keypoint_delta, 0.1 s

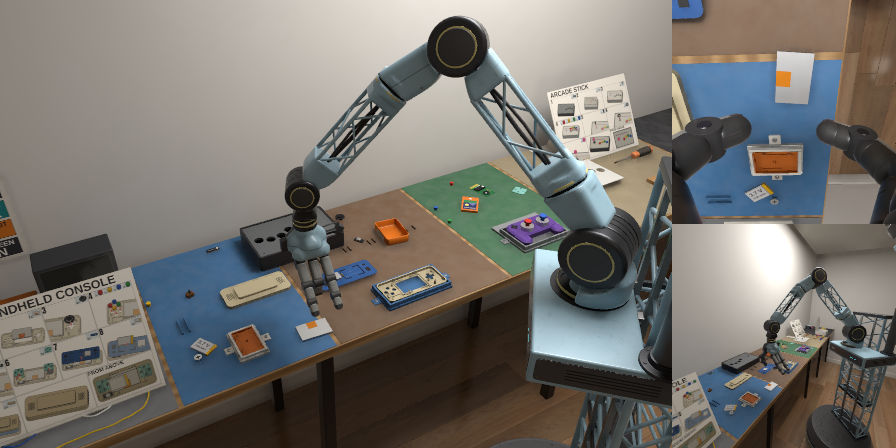R -96 959 1201, 0 100 1, 39 1 -92, 56, tips 0 -40 164, 30 125 157, 0 39 166, -30 125 157. Base. Camera 1115, -1 55 84, 100 3 0

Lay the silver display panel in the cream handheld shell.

R500525500498500504502500496t500499500i500501500m500500500r500501500
